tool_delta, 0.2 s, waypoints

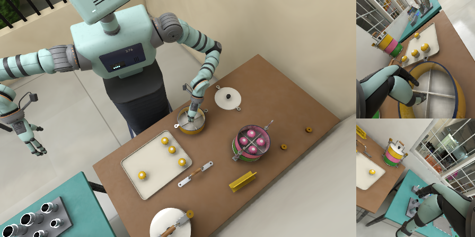R -550 686 245, 0 100 0, 36 0 -93, 81, tips 13 -10 103, 18 89 104, 3 90 105. L 19 963 455, 0 100 0, 28 0 96, 12, tips 13 -22 104, 13 -56 105, 6 -37 62. Base. Camera 1020, -5 90 43, 100 6 0

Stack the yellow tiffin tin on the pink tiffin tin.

R500500500500500500500 L500501523500500500497t500497499i500503499m500500500 B500500500
